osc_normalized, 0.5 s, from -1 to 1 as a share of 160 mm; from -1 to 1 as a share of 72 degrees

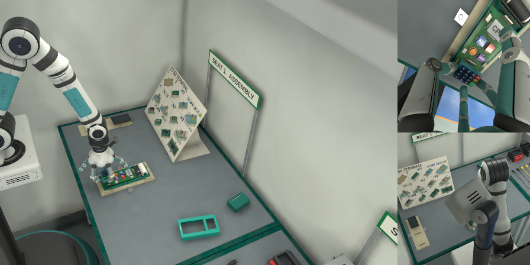R 384 -62 65, 0 0 -100, -31 -95 0, 48, tips 0 -32 147, 97 -32 141, 20 29 147, -17 23 145, -99 -33 140. Base. Camera 182 -1125 1182, 40 66 -64, 88 -46 7

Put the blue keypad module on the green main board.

[-0.001, 0.007, -0.019, 0.006, -0.001, 0.008, 0.58, 0.000, 0.000, 0.000, 0.000, 0.000, 0.000, 0.000, 0.000, 0.000, 0.000, 0.000, 0.000, 0.000, 0.000, 0.000, 0.000, 0.000, 0.000]
